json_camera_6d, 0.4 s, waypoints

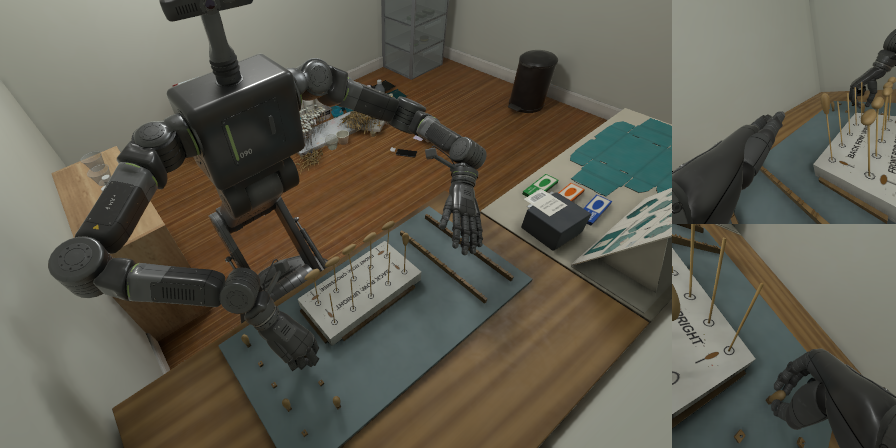R -72 289 872, 10 68 72, 83 34 -44, 11, tips 15 32 125, 24 58 125, 6 59 125, -10 40 66, -22 39 60. L 268 29 988, -33 86 39, -8 -44 90, 29, tips 56 -104 74, 27 -143 97, 4 -153 102, -18 -145 97, -40 -123 85. Base. Camera 878, -10 -68 -72
{"right": {"position": [-0.072, 0.289, 0.872], "rotation": [0.544, -0.646, 0.536, 0.833, 0.341, -0.436], "gripper": 0.011, "thumb": [0.015, 0.032, 0.125], "index": [0.024, 0.058, 0.125], "middle": [0.006, 0.059, 0.125], "ring": [-0.010, 0.040, 0.066], "little": [-0.022, 0.039, 0.060]}, "left": {"position": [0.268, 0.029, 0.988], "rotation": [-0.940, -0.269, -0.211, -0.075, -0.440, 0.895], "gripper": 0.029, "thumb": [0.056, -0.104, 0.074], "index": [0.027, -0.143, 0.097], "middle": [0.004, -0.153, 0.102], "ring": [-0.018, -0.145, 0.097], "little": [-0.040, -0.123, 0.085]}, "base": [0.000, 0.000, 0.000]}

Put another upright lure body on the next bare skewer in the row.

{"right": {"position": [-0.072, 0.289, 0.872], "rotation": [0.544, -0.646, 0.535, 0.833, 0.341, -0.436], "gripper": 0.007, "thumb": [0.015, 0.035, 0.124], "index": [0.023, 0.054, 0.125], "middle": [0.006, 0.057, 0.125], "ring": [-0.010, 0.041, 0.066], "little": [-0.021, 0.039, 0.060]}, "left": {"position": [0.268, 0.029, 0.988], "rotation": [-0.940, -0.269, -0.211, -0.075, -0.439, 0.895], "gripper": 0.029, "thumb": [0.056, -0.104, 0.075], "index": [0.027, -0.143, 0.097], "middle": [0.004, -0.153, 0.102], "ring": [-0.018, -0.145, 0.098], "little": [-0.040, -0.123, 0.086]}, "base": [0.000, 0.000, 0.000]}
